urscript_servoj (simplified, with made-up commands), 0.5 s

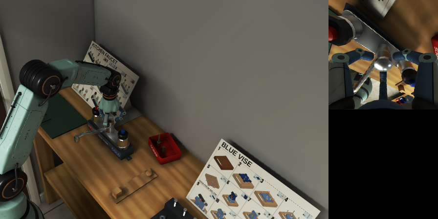R joints -9 18 94 -2 59 94, 481 78 117, 0 0 -100, 11 -99 0, 46, tips 0 -31 132, 27 16 132, -27 15 133. Torso joints 254. Base. Camera -189 -810 1125, 59 50 -63, 71 -70 11
servoj([-0.1643, 0.3162, 1.6440, -0.0344, 1.0332, 1.6369])
rq_move(172)
set_thumb([0.000, -0.031, 0.132])
set_index([0.027, 0.016, 0.132])
set_middle([-0.027, 0.015, 0.133])
set_torso([0.254])
set_base([0.000, 0.000, 0.0000])

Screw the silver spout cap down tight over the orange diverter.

servoj([-0.1654, 0.3135, 1.6480, -0.0355, 1.0282, 0.5424])
set_thumb([0.000, -0.032, 0.132])
set_index([0.028, 0.016, 0.132])
